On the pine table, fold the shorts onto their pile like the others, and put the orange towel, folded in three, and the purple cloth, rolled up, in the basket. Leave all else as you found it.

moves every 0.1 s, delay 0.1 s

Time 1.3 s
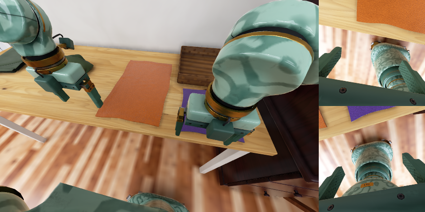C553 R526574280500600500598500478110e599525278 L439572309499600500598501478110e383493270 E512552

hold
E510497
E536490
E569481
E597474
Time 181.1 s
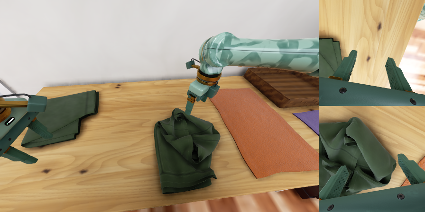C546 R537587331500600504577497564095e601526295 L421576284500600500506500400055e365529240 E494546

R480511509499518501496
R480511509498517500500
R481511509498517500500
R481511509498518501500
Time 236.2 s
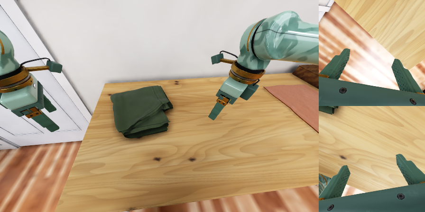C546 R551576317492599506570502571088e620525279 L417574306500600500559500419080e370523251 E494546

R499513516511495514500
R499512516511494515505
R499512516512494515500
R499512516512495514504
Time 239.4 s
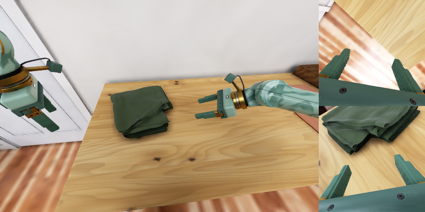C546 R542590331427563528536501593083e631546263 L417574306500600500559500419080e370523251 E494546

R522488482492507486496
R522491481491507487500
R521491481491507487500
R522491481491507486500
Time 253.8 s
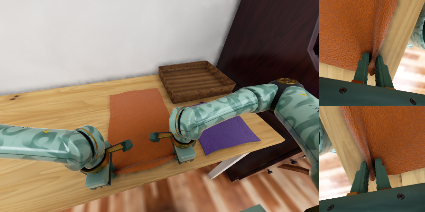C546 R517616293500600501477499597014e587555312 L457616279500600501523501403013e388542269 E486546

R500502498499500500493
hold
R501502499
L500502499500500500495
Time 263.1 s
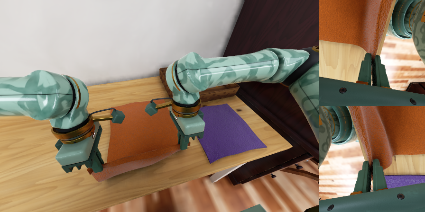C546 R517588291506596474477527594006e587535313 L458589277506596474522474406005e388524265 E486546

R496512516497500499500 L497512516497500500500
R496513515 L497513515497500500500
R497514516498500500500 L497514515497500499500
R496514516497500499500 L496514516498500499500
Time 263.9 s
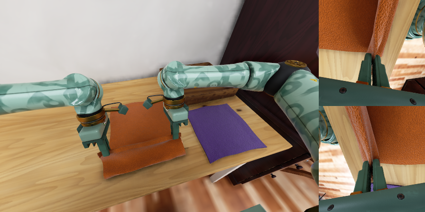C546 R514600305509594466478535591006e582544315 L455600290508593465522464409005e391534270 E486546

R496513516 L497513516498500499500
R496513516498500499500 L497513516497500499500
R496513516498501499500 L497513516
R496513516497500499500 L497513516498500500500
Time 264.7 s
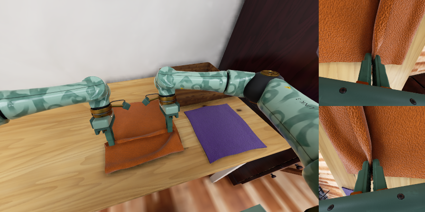C546 R511612319510590458479543588006e574552316 L451611304510590458521457412004e398543276 E486546

R499503503
L500499499
hold
R500499499
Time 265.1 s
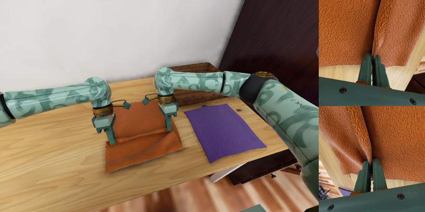C546 R511613320511590458479544587006e572553316 L451613306510590458521457412005e400544277 E486546

hold
L500499500
hold
hold
L500500500
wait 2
R502500497 L501499501
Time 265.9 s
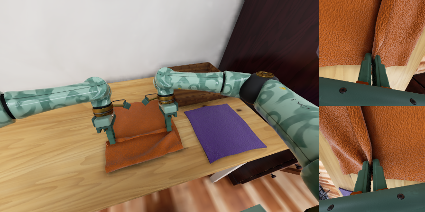C546 R511613320511590458479543588006e572553316 L451613306510590458521457412005e400544277 E486546

R504500494 L502499503
R505499492 L502499504
R505499492 L501500503
R505500493 L501500503
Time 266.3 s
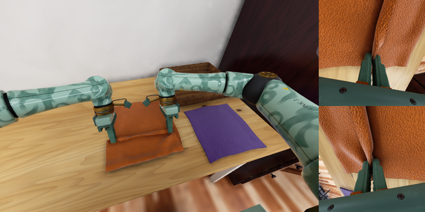C546 R512613318510590458479543588006e574553316 L451613308510590458521457412005e401544278 E486546

R505500494 L501499504
R503500496
hold
hold
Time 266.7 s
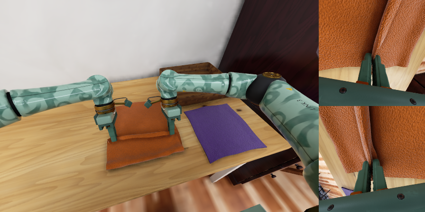C546 R514613316510590458479543588006e576553315 L452613309510590458521457412005e402545279 E486546

hold
R500498501500500500503 L500499501500500500510
R500497502500500500511 L500498502500500500512
R500497503 L500498502
R499498503500500500508 L500497502500500500508
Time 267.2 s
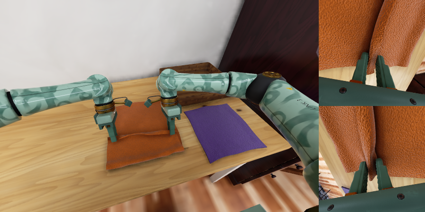C546 R514612317510590458479543588017e576553316 L452612310510590458521457412017e402544279 E486546

R499498504 L499497503
R499497504500500500508 L499497503500500500508
R498497505501500500500 L499497504
R498497507502500501507 L499497506502500501508
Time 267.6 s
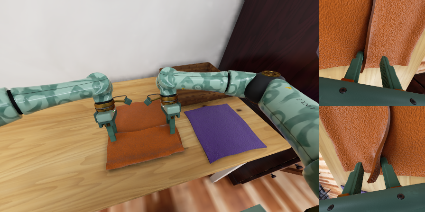C546 R513612319510590458479544588033e575552316 L451612311510590458521457412033e403544279 E486546

R498497509502500501500 L498497507
R498497509502500501508 L498497507502500500507
R497497509503500500500 L499497507503500500500
R497496510503500500500 L499496507503500501500
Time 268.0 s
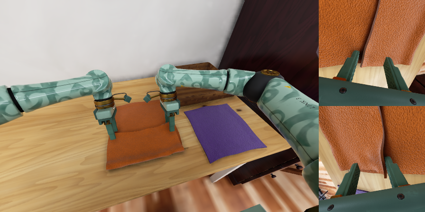C546 R512611322509591460478541589048e574551316 L451611314510591460521459411048e404543280 E486546

R497493514504500501500 L498493510504500501500
R496491518505500502500 L497492514505500501500
R495491521505500502500 L497491516505500501500
R494491521505500501500 L497490516505500501500
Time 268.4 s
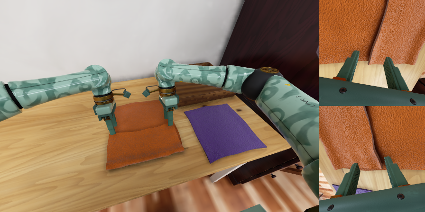C546 R511608329508594466478535591048e572550317 L450608319508594466522465409048e404542280 E486546

R494490521506500501500 L497490516505500501500
R495490519506500501500 L496491515505500502500
R497494511 L498494509504500501500
R499497504
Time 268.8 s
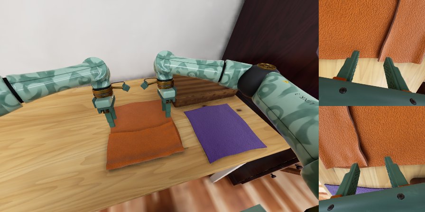C546 R509604338507596473477528593048e569547317 L448604326506596472522472407048e406540281 E486546

R500499500
hold
R500500502501500501500 L500500502
R497501516504501501500 L496501515504500501500
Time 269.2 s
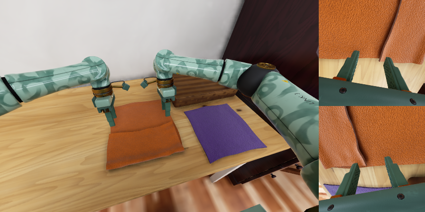C546 R508604338507596473477528593048e568547317 L448604326507596473522472406048e406540281 E486546

R493503531508501502497 L492503529508500502500
R491504539509501503500 L490504537510500502500
R491504541510501503500 L490503539510500502497
R491504541511500502500 L490503538510501503500
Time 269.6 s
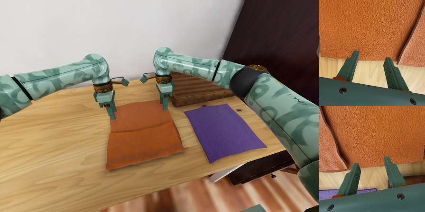C546 R506605351504598482478518596045e564548318 L445605338504598483523483404048e410542283 E486546

R490504539511500502500 L491504537510501503500
R493508530509500502500 L493508529509500502500
R495513520507500502500 L495512520507500501500
R496515515505500501500 L496514514505500501500
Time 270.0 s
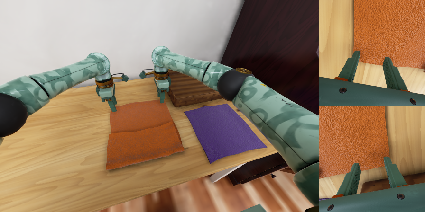C546 R503608365501600495478505597045e555551317 L441608351501600495522495403045e418545286 E486546

R497514513505500501500 L497514513504500501500
R498512508 L498513508503500501500
R500510503 L500510503
R500508500 L500508500
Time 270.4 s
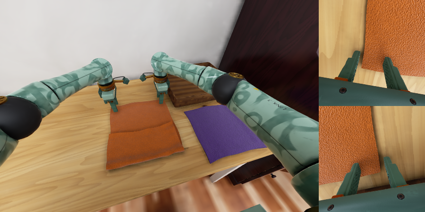C546 R502614370500600500477500597045e551554317 L440614356500600499522499402045e423549287 E486546

R500508499 L500507499
R500505499 L500504499
hold
L500503500
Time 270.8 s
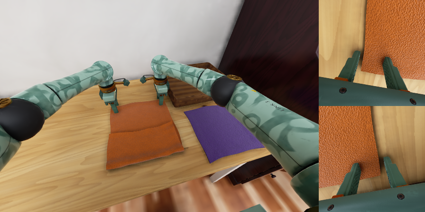C546 R502616370500600500477500597045e551555317 L440616356500600500522500403044e423550287 E486546

hold
hold
R500502500500500500491 L500503500500500500491
hold
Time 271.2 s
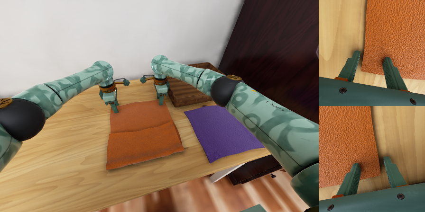C546 R502616370500600500477500597045e551555317 L440616356500600500522500402044e424550287 E486546

hold
hold
R499501500500501500490 L500503500501500500490
hold
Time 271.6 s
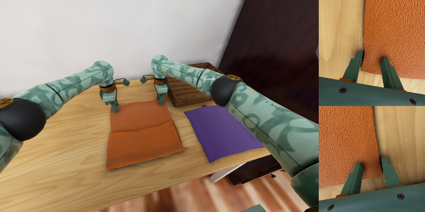C546 R502616370500600500477500597027e550555317 L440616356500600499522499402027e424550287 E486546

hold
R500502500501500500490 L499503500500500500490
R500502500501499500490 L499503500500500500490
hold
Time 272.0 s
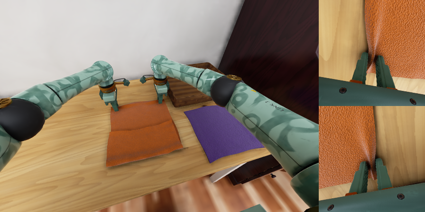C546 R502616370500600500478500598016e551555317 L440616356500600499522499402017e423550287 E486546

R500502500500500500500
R500502500500501500492 L499503501501500500492
hold
R500502501500500500500
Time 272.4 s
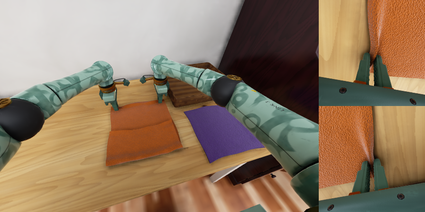C546 R502616370500600500478500598008e551555317 L440616356500600500522500402009e423550287 E486546

hold
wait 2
L500503500500500500495
L500503500500500500495
L499503500500500500495
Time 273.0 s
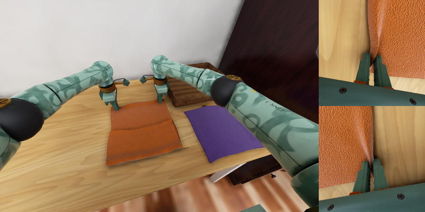C546 R502616370500600500478500598008e551555317 L440616356500600500522500402009e423550287 E486546

hold
hold
L500503500
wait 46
R502494494501500501500 L501496494501500501500e486492497
R503487489503500501500 L503489489503500501500e474485494
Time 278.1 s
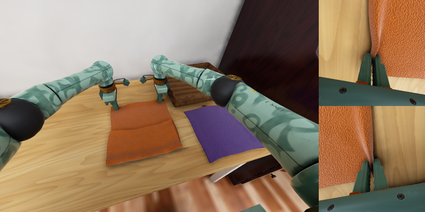C546 R502616370500600500478500598008e551555317 L440616356500600500522500402005e423550287 E486546

R504482485504500501495 L503483485503500500500
R504481483503500501500 L504480483503500500500
R505481481503500501500 L504480480504500501500
R506479478504500501500 L505480477504500501500
